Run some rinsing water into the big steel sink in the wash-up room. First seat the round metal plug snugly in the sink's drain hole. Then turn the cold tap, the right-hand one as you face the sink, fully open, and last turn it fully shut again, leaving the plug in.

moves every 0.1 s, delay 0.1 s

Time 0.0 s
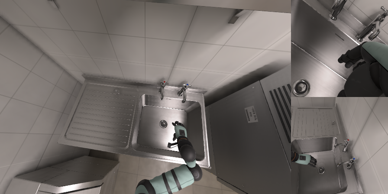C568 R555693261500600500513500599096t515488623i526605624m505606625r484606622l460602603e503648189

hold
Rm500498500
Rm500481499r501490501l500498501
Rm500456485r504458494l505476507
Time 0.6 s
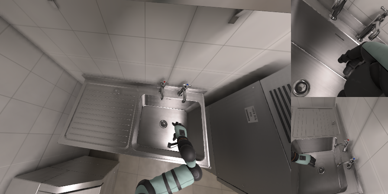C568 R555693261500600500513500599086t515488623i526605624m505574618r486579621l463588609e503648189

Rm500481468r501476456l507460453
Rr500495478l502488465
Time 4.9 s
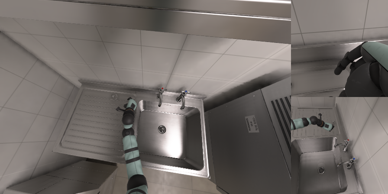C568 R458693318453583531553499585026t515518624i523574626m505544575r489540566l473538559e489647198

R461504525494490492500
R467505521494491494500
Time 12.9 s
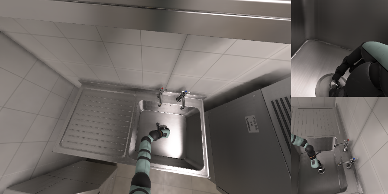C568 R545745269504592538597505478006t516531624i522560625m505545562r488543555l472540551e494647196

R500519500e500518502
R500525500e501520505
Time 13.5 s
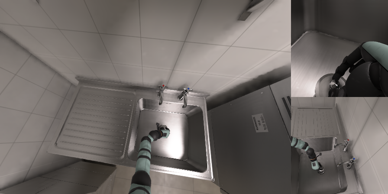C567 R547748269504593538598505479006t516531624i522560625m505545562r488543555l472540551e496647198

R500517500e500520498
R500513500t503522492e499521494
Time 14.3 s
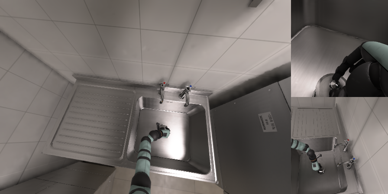C567 R545746270504593538597505478006t515531624i522560625m505545562r488543555l472540551e493648198

R500511497
R500514497
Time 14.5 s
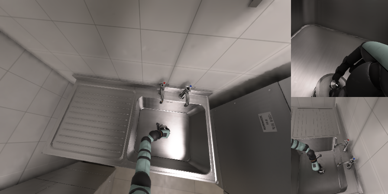C567 R545747270504593538597505478006t515531624i522560625m505545562r488543555l472540551e494648199

R499516498
R500515498
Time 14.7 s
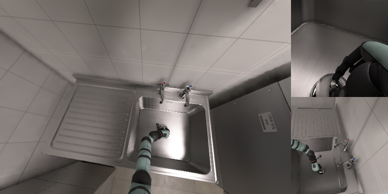C567 R545751269504592538597505478006t515531624i522560625m505545562r488543555l472540551e494648201

R500513499
R500511499
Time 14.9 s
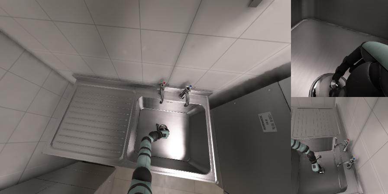C567 R545754269504592538597505478006t515531624i522560625m505545562r488543555l472540551e495647204

R500509500
R500507500
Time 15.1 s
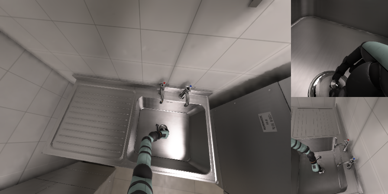C567 R545756269504592538597505478006t515531624i522560625m505545562r488543555l472540551e495646208

R500505500499500500500
hold
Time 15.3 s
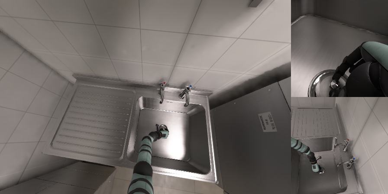C567 R545757269504592538597505478006t515531624i522560625m505545562r488543555l472540551e496646211

hold
Rt503516495i499484494
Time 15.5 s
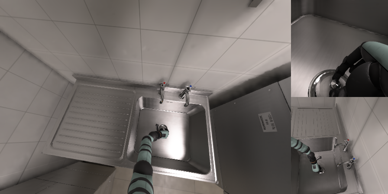C567 R545757269504593538597505478006t515531624i522560625m505545562r488543555l472540551e496645212

Rt501506499i500495499
Rt500499500i500501500
hold
Rt500499500
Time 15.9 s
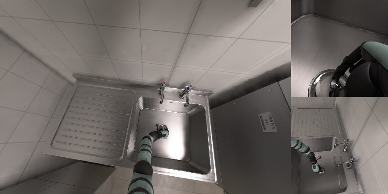C567 R545758269504593537597505478007t515530624i522561626m505545562r488543555l472540551e496645212

Ri500500499
Rt500497500i500502500
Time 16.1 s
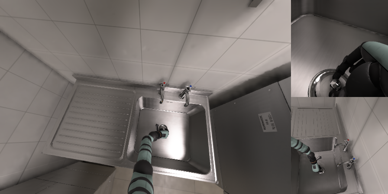C567 R545758269504593537597505478009t515529624i522562626m505545562r488543555l472540551e496645212

Rt501493500i501508500m500499503r500499503l500499502
Rt500491500i501511500m500499506r500499505l500499504
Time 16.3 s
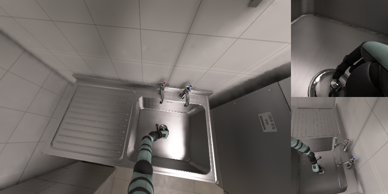C567 R545758269504593537597505478011t515528624i522563625m505545562r488543555l472540551e496645212

Rt500495500i501508500m500500507r500499505l500499504
Ri501503500m500500506r500499505l500499505
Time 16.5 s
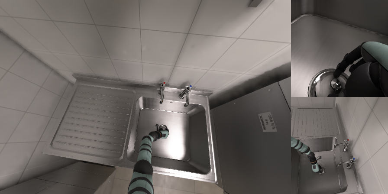C567 R545758269504593537597505478020t515522625i523570625m505544567r488542559l473539554e496645212

Rm500500506r500499505l500499504
R500499500r500499505l500499504
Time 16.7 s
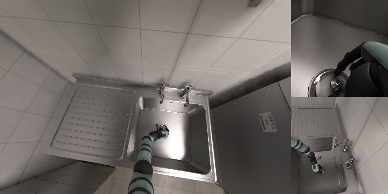C567 R545758269504593537597505478021t515521624i523572626m505544570r489541562l473538557e496645212

R500494500m500500503
R500486500
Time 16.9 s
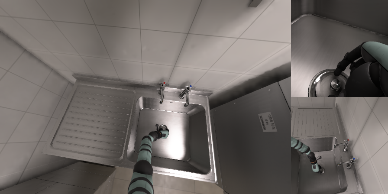C567 R545757269504593537597505478021t515521624i523572625m505544573r489540565l473538559e496645212

R500477499
R500469500
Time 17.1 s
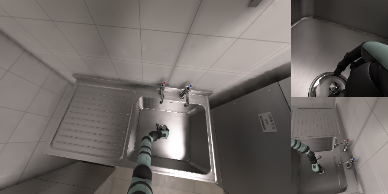C567 R545753269504593537597505478021t515521624i523571625m505544574r489540566l473537560e495647207

R501460501502499500500
R503454502503499499500
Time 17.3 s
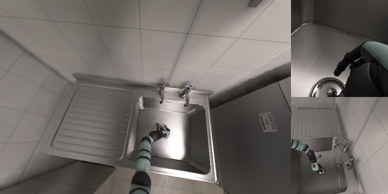C567 R545746269504593537597505478021t515521624i523571625m505544574r489540566l473537560e494648199

R505451503503498499500
R506448506504497499500
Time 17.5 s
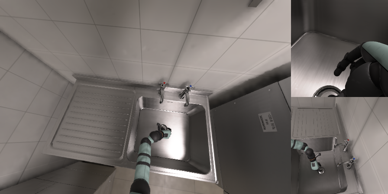C567 R546735269504592539598505479021t515521624i523571625m505544574r489540566l473537560e492648191

R508447507506497499500
R510449508507496499500
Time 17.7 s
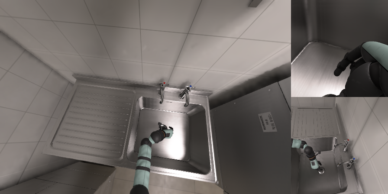C567 R547723271503590543598505482021t515521624i523571625m505544574r489540566l473537560e492649186

R511449508507496498500
R511449508508496498500
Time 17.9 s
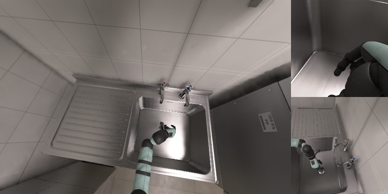C567 R549712273503588547599505485021t515521624i523571625m505544574r489540566l473537560e491648182

R511449509508495498500
R512449509508495498500
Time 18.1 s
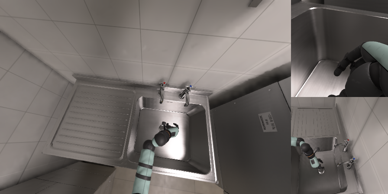C567 R552700275502585553599505488021t515521624i523571625m505544574r489540566l473537560e490648179

R512449510508496499500
R512449509508496499500
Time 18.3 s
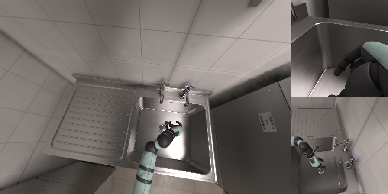C567 R554689277501582558600504492021t515521624i523571625m505544574r489540566l473537560e489648178

R512449509509495498500
R511449509509495498500
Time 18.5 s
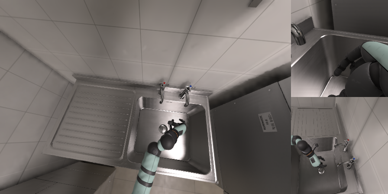C567 R557677279500578562600504496021t515521624i523571625m505544574r489540566l473537560e488648178

R511450510508496499500
R513450512508497499500
